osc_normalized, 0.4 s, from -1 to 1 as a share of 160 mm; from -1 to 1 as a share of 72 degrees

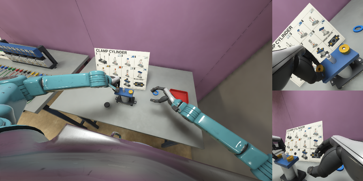R 425 -7 155, 2 87 -50, 98 9 19, 46, tips 15 16 124, 21 77 125, 4 77 125. L 427 231 144, 0 -1 -100, -100 0 0, 10, tips 15 -29 124, 16 -65 125, 7 -44 63. Base. Head 14 54. Camera 101 18 634, 57 14 -81, 25 -97 0

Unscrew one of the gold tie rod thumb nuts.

[0.000, 0.000, 0.000, 0.000, 0.000, 0.000, 0.05, 0.000, 0.000, 0.000, 0.000, 0.000, 0.000, 0.000, 0.000, 0.000, -0.003, 0.000, 0.005, 0.002, -0.005, 0.278, 1.00, 0.000, 0.000, 0.000, 0.000, 0.000, 0.000, 0.000, 0.000, 0.000, 0.000, 0.000, 0.000, 0.000, 0.000]
